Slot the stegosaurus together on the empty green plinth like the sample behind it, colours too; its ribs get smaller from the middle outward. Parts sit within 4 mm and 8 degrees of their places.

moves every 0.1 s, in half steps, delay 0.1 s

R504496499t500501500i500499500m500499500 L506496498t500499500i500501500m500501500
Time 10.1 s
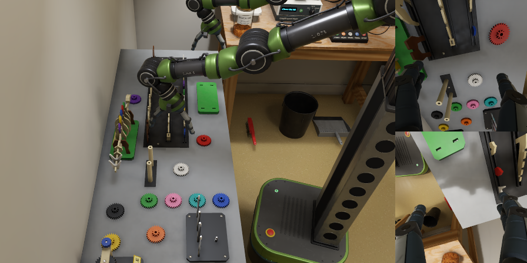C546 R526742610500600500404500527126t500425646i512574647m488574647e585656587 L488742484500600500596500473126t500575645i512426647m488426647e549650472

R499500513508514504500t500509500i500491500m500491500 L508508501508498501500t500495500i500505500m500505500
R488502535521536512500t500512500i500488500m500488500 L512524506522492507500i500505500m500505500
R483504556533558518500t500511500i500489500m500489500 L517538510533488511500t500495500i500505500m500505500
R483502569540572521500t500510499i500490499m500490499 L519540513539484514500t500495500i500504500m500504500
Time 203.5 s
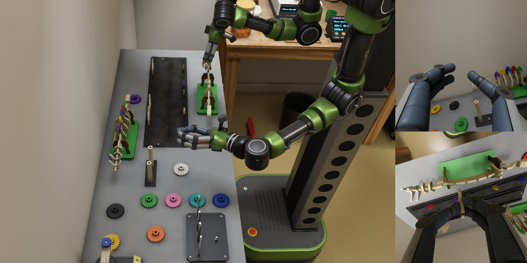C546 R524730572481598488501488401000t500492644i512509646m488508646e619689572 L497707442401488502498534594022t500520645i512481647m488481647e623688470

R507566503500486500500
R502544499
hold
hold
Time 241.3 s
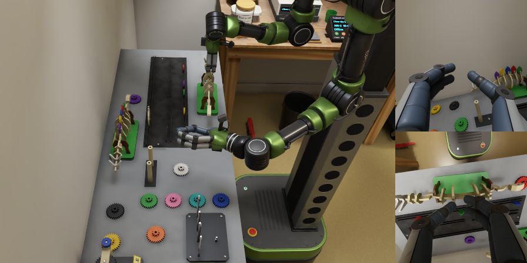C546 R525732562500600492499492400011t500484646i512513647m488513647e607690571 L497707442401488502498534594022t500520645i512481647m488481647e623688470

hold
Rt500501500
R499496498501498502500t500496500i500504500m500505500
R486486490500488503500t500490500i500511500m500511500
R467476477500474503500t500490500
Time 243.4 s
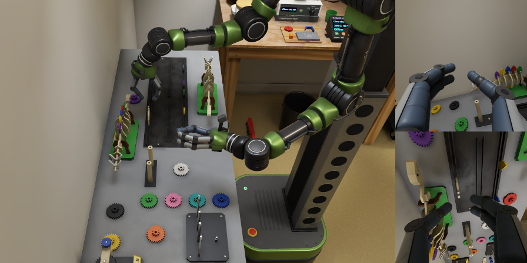C546 R463740519509599490600491504031t500475646i512524647m488524647e557675554 L497707442401488502498534594022t500520645i512481647m488481647e623688470

R504542502
hold
hold
R503502500500500500500
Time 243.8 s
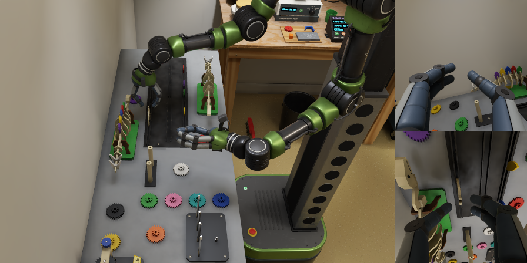C546 R463746519509599490600492504031t500475646i512524647m488524647e557675554 L497707442401488502498534594022t500520645i512481647m488481647e623688470

hold
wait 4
R501496502
hold
hold
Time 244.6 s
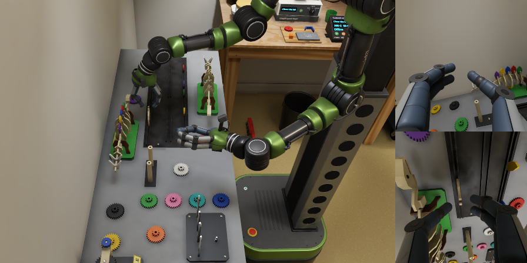C546 R463746519509599490600491504031t500475646i512524647m488524647e557675554 L497707442401488502498534594022t500520645i512481647m488481647e623688470

hold
R503508500t500505500i500495500m500496500
R503518500m500495500
R504528502t500506500i500495500m500495500
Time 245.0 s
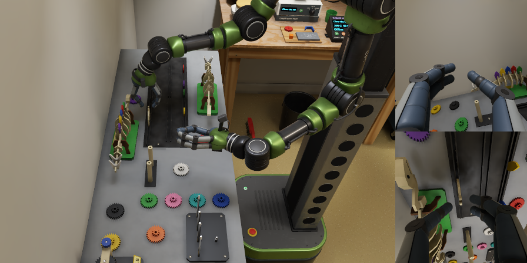C546 R463747519509599490600491504025t500478646i512521647m488521647e556675554 L497707442401488502498534594022t500520645i512481647m488481647e623688470

R503532500t500506500i500495500m500495500
R503530500t500506500i500495500m500495500
R503524500t500506500i500495500m500495500
Rt500506500i500495500m500495500
